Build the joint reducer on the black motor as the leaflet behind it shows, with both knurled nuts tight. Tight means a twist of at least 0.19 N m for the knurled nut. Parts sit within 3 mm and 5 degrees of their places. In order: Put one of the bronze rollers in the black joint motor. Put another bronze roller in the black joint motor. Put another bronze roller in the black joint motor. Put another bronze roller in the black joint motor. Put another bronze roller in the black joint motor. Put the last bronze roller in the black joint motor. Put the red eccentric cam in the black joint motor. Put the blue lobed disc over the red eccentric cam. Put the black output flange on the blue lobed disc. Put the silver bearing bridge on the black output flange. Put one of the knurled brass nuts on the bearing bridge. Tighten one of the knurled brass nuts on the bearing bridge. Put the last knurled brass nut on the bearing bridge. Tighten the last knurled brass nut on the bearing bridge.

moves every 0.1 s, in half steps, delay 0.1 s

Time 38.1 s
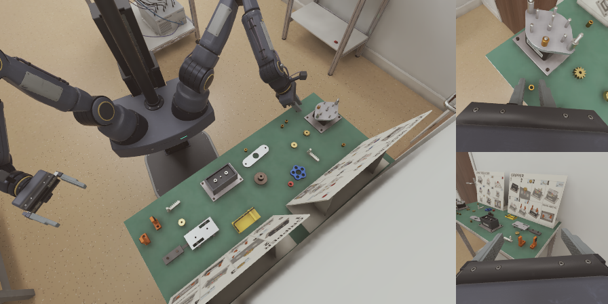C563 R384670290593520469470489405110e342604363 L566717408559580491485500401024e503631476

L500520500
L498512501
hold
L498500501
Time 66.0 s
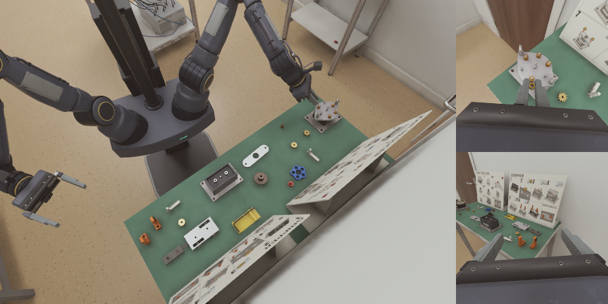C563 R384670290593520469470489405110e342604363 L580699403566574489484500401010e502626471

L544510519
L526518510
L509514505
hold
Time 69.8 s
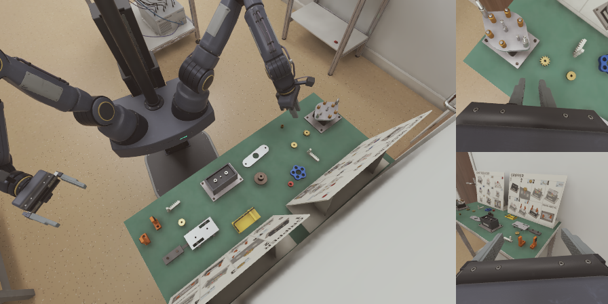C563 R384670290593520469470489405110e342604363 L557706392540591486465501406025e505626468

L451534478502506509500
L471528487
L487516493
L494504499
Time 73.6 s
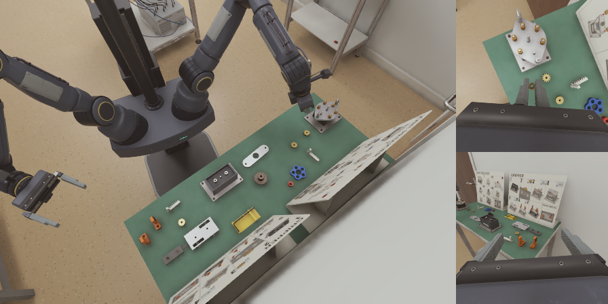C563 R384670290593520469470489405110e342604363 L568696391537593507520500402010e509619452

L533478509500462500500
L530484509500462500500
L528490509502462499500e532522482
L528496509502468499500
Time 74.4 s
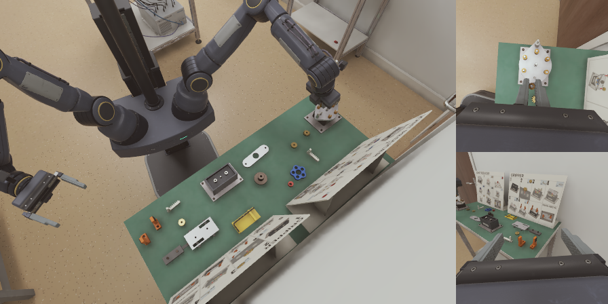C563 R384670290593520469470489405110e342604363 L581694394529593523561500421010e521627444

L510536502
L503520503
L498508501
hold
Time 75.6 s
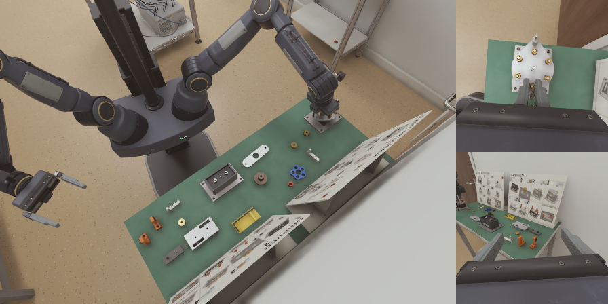C563 R384670290593520469471489405110e342604363 L585706394530593523561500421010e526633445

hold
hold
L498500501500500500510
L498500501500500500507
hold
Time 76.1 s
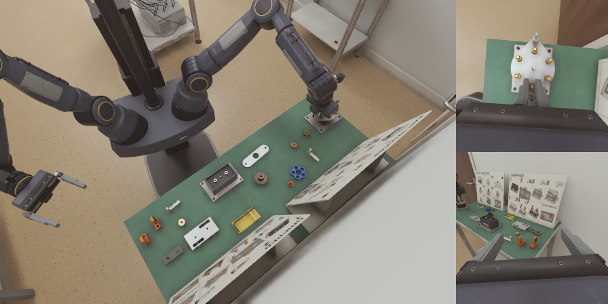C563 R384670290593520469470489405110e342604363 L585707394530593523561500421010e526633445

hold
hold
hold
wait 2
L498478501
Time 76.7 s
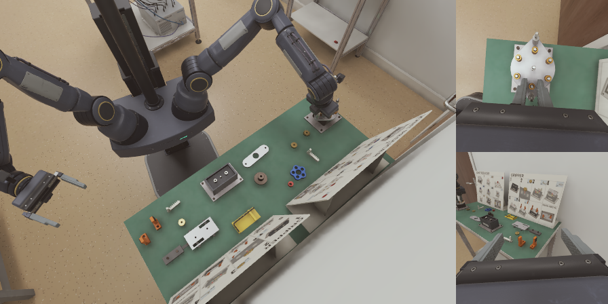C563 R384670290593520469470489405110e342604363 L585708394530593523561500421017e526633445

L497462503
L497466503e480470485
Le476462473
Le475460466
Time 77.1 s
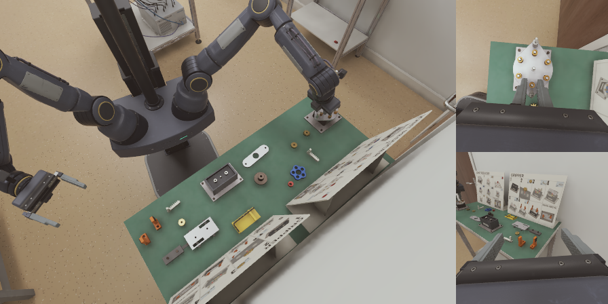C563 R384670290593520469470489405110e342604363 L584702395530593523561500421017e524630444

Le477464465
L498498501e477468465
Le478472466
L498498501498500501500e479476468
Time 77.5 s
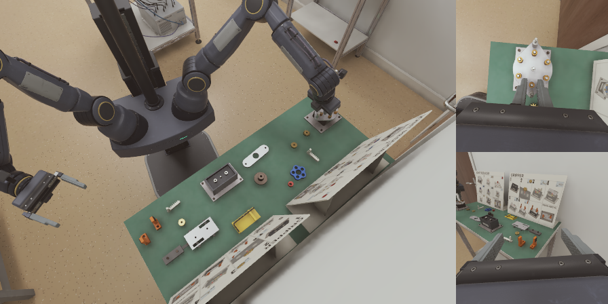C563 R384670290593520469470489405110e342604363 L584702394530593523561500421017e519622437

Le482478468
Le483480470
Le483482470
Le484486471
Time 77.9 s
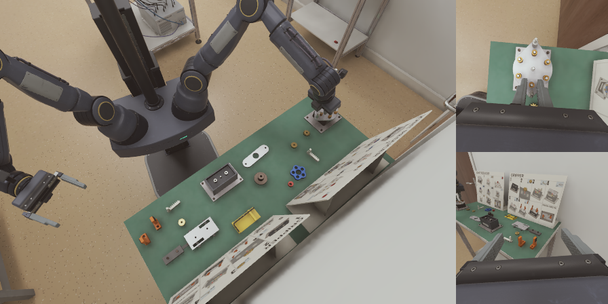C563 R384670290593520469470489405110e342604363 L584702394529593523561500421017e514617430

Le484486471
Le484488471
Le484490471
Le487490472
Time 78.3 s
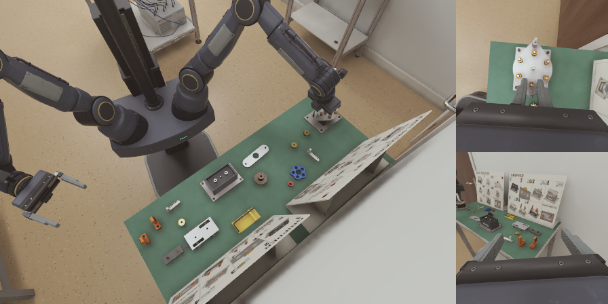C563 R384670290593520469470489405110e342604363 L584702394529593523561500421017e511615425

Le487490472
Le486492470
Le486494470
Le486494470
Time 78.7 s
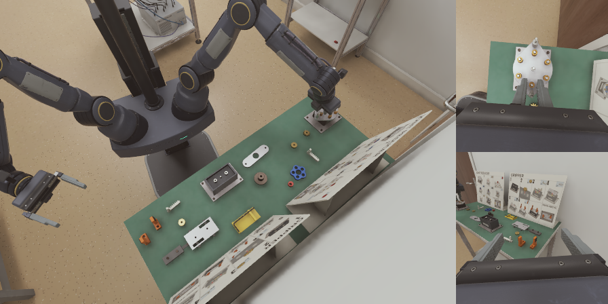C563 R384670290593520469470489405110e342604363 L584702394529593523561500421017e508613419

L498498501500500500515e488494469
L492492496502502499500e484492480
L482480491500506497500e479486499
L478478489502516493500
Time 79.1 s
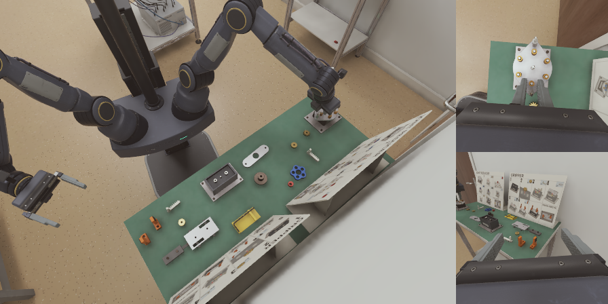C563 R384670290593520469470489405110e342604363 L584701394530593523560500420026e505611413

L484484490501528489500
L487492490501536486500
L488494489501538486500
L484496487503536485500
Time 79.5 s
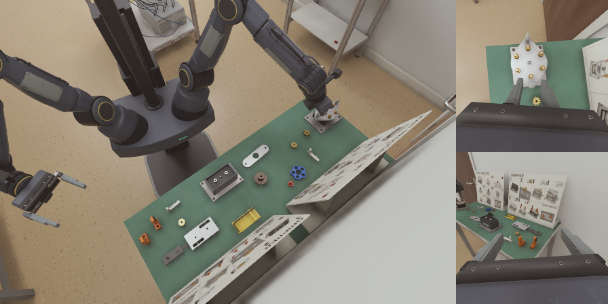C563 R384670290593520469470489405110e342604363 L580699391542589516543496410032e500607418

L483496485503536485500
L481496487501536486500
L480498485501538486500
L479498484500538484500
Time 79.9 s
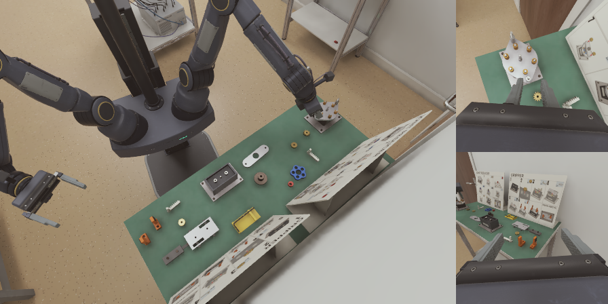C563 R384670290593520469471489405110e342604363 L577698388554584505517495402032e495605424

L478500479500536484500
L479500474501536486500
L480500472503536485500
L480500470503536485500
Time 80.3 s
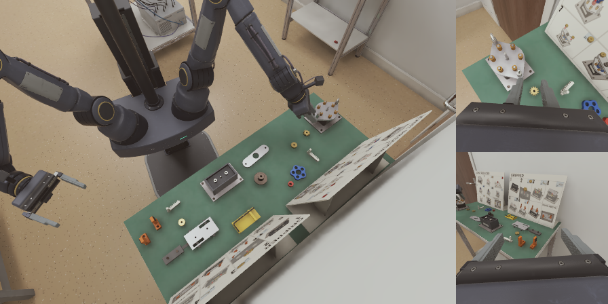C563 R384670290593520469470489405110e342604363 L573698383562578491490496401032e491604429

L479502468501538486500
L481502464500538487500
L481504464500538490500
L481504464501538494500
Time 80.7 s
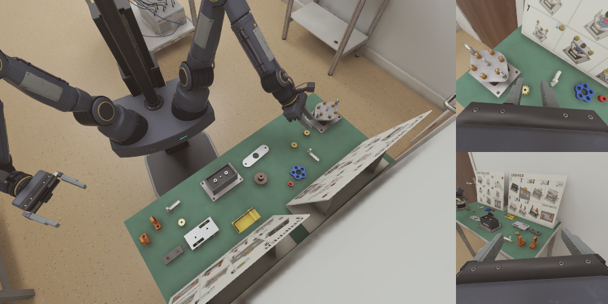C563 R384670290593520469470489405110e342604363 L569699376565572474464499407032e490603431

L483504463500538497500
L484504464500538500500
L486502467500536500500
L486502467500534500500e501500479
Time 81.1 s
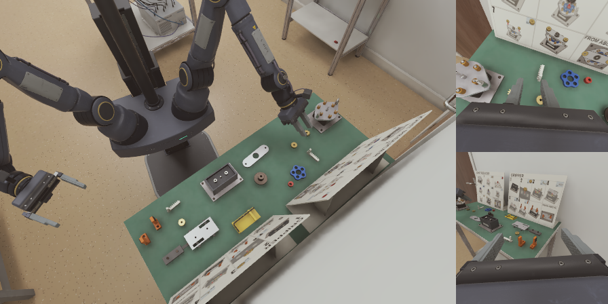C563 R384670290593520469470489405110e342604363 L565700368557571458440500420032e490603430

L484504461500536500500e503500472
L482504458500540500500
L486506460500540500500
L483506457498540501500
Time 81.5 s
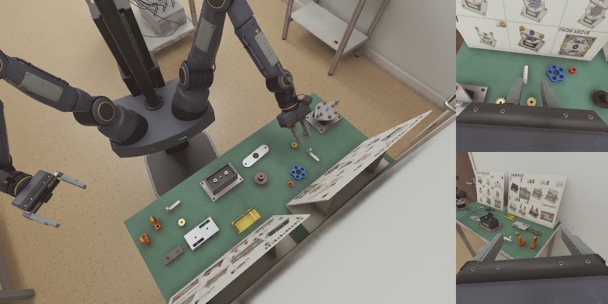C563 R384670290593520469470489405110e342604363 L562701360544571445421501439032e491604425

L483506454498538501500
L483506454500540500500
L482506453500540500500
L482506455500540500500
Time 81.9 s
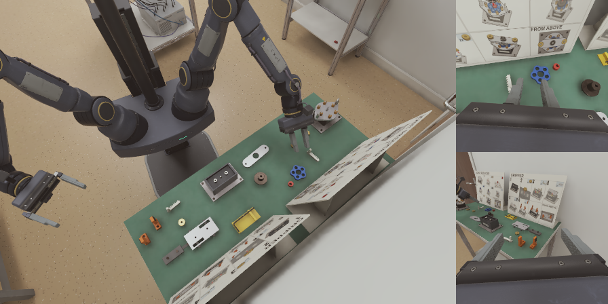C563 R384670290593520469470489405110e342604363 L559703350526571435407500463032e495606418

L482506453500540500500
L485508456500540500500
L484508459500538500500
L483506463500538500500
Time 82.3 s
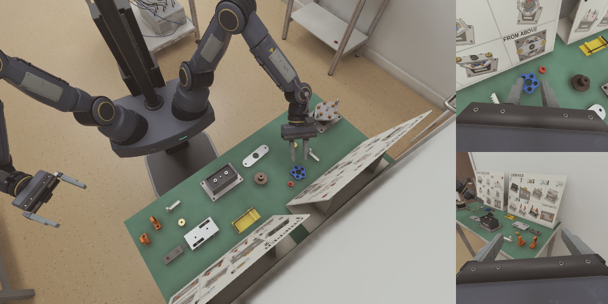C563 R384670290593520469470489405110e342604363 L555705340506572430400500491032e500609410

L484506464498540501500
L485508466498540501500
L486510470500540500500
L484510471500536500500
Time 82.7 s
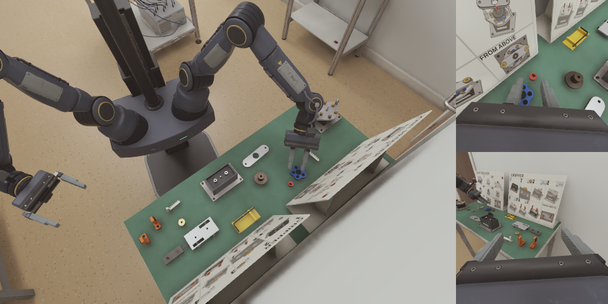C563 R384670290593520469470489405110e342604363 L552706333486571431402500520032e506614402

L488514469500526500500
L489518465500514500500
L492524468499506498500
L494524477
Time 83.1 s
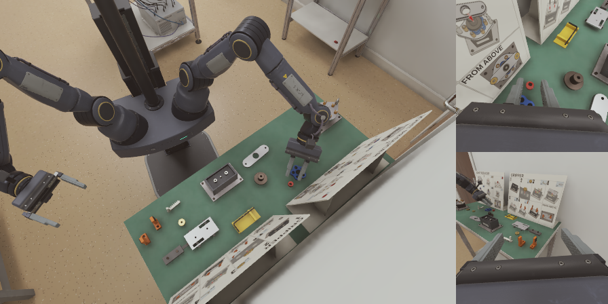C563 R384670290593520469470489405110e342604363 L550710326475572435407500536032e510620396

L497514490
hold
hold
hold
L501514502500494500500
